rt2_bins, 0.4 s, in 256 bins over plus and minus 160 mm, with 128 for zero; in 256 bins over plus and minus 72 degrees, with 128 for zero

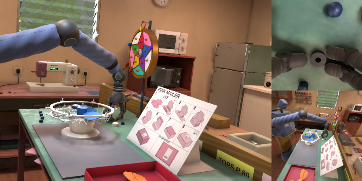R 889 192 862, 0 0 -100, -75 -66 0, 28, tips 0 -26 158, 15 24 160, -15 24 160. Base. Camera 639 -1498 1333, 20 97 -16, 98 -19 10

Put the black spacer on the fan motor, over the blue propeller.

0 128 128 128 128 128 128 231 128 131 128 128 123 128 128 124 128 128 128 128
